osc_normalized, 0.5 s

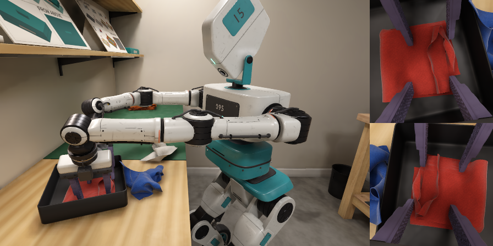R 588 -86 24, 3 38 -92, 98 -19 -5, 68. L 617 9 22, -8 -27 -96, -98 20 2, 69. Base. Camera 631 612 443, -45 -84 -31, -88 47 2

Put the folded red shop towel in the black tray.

[0.068, -0.031, -0.001, -0.002, -0.001, 0.090, -0.07, 0.000, 0.000, 0.000, 0.000, 0.000, 0.000, -0.09, 0.000, 0.000, 0.000]
